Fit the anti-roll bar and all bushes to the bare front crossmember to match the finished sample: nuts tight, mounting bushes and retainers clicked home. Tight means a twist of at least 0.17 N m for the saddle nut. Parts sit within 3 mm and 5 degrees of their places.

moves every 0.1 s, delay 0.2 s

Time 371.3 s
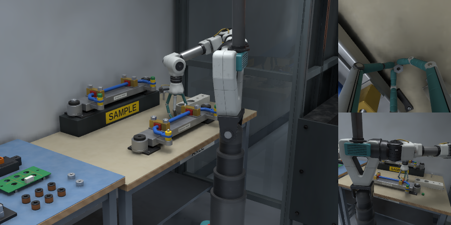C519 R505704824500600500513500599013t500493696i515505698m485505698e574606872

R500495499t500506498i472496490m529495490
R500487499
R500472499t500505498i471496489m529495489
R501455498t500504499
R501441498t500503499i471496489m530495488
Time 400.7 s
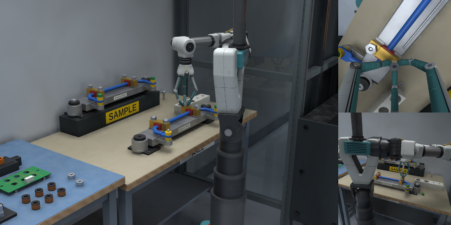C519 R516678817500600500415500553019t500484699i514508699m487508699e585606871

R500499499500571500500i484491494m515490494
R500499499500571500500t500513496
R500498498500571500500
R500498499500571500500
R500498499500571500500e505495500
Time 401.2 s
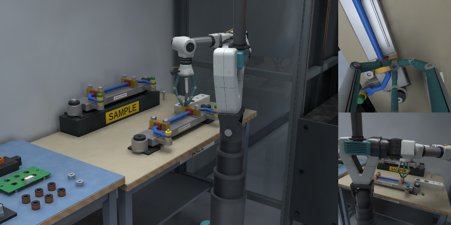C519 R516679816500600500501500600018t500484699i513508699m487508699e586607871

R500498499500571500500
R500498499500571500500
R500499499500570501500
R500498499500570500500
R500498499501571500500
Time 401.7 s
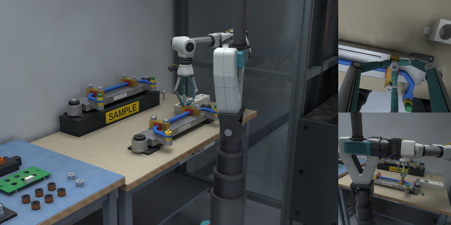C519 R516679816500600500586500552018t500484699i513508699m487508699e586606871

R500498499500571500500
R500498499501571500500
R501498499500571500500
R501498499500571500500
R500498499500571500500
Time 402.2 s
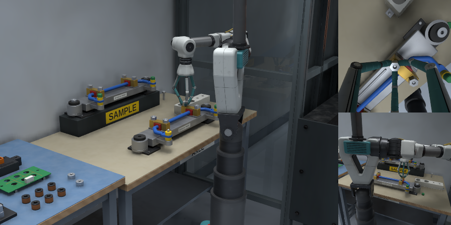C519 R516679816500600500589500454018t500485699i513509699m487508699e586606871

R500498498500570500500
R500498498500570500500
R501498498500570500500
R501498499500571500500
R501498499500567500500t500509497i488493495m512492495
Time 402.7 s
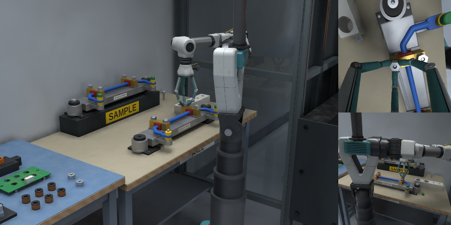C519 R516679816500600500507500400018t500485699i514508699m487508699e586607871

R500498498500548500500t500503499i496497499m504497499e504494501
R500498498500526500500t500499500i501500500m499500500
Rt500499500i501501500m499500500
Rt500499500i501502500m498501500
Rt500498500i501502500m498501500
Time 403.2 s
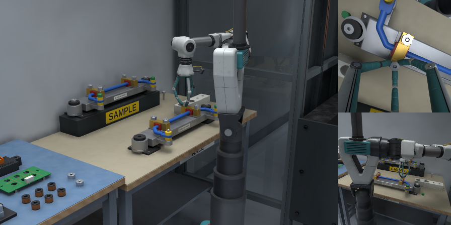C519 R516678817500600500432500426020t500483699i515508700m487509699e586606871

Rt500494500i505503500m495503500
Rt500493500i506503500m494503500
hold
Rm497501500
hold
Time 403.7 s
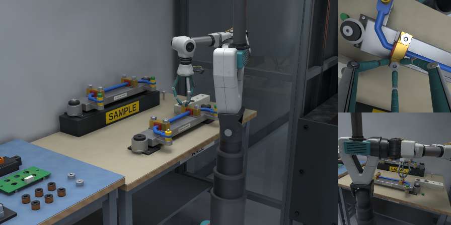C519 R516678816500600500431500428032t500477699i520512700m482512699e586605871

hold
R501499499501478500500m499500500
R501499499501455500500
R501499499500436500500
R500499498500430500500
R500499498500429500500
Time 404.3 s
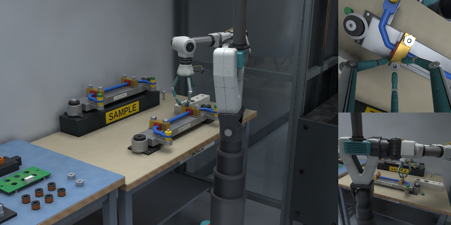C519 R516678817500600500447500415038t500475699i522513700m478513699e586606871

R500499498501429500500
R501499498501429500500
R501498499500429500500
R501498499500429500500
R500498499500429500500
